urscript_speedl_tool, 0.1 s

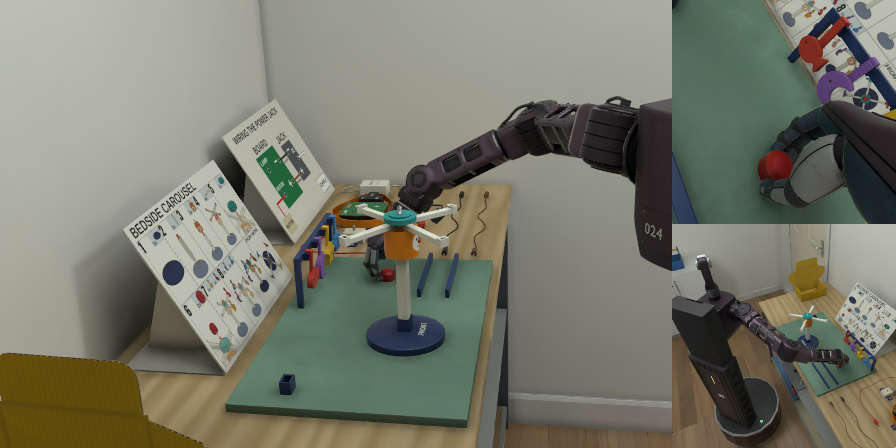R 55 700 1647, 0 100 0, -96 0 -29, 24, tips 13 19 105, 20 56 106, 5 56 106, -8 34 56, -17 33 50. Base. Camera 730, -2 34 94, 100 7 0

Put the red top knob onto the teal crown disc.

speedl(in_tool([0.000, 0.000, 0.000, 0.00, 0.00, 0.00]), a=5)
rq_move(230)
set_thumb([0.010, 0.057, -0.009])
set_index([0.001, -0.022, 0.001])
set_middle([0.000, -0.032, 0.001])
set_ring([0.000, 0.000, -0.020])
set_little([-0.003, 0.000, -0.019])
set_base([0.000, 0.000, 0.00])
